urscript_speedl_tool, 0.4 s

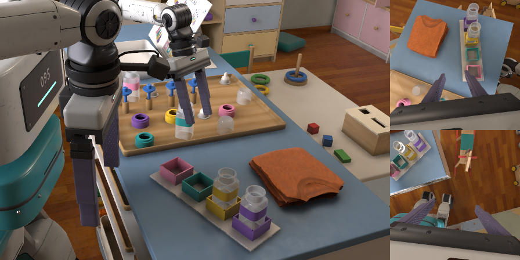R -118 437 546, 0 100 0, -6 0 -100, 128. L 40 600 1068, 26 94 -23, -66 0 -76, 61. Base. Camera 760, 3 52 85, 100 -5 0

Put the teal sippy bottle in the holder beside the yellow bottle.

speedl(in_tool([0.000, 0.000, 0.000, 0.00, 0.00, 0.00]), a=5) # right
rq_move(0) # right
speedl(in_tool([-0.192, -0.118, -0.072, 0.01, -0.09, -0.03]), a=5) # left
rq_move(134) # left
set_base([0.000, 0.000, 0.000])
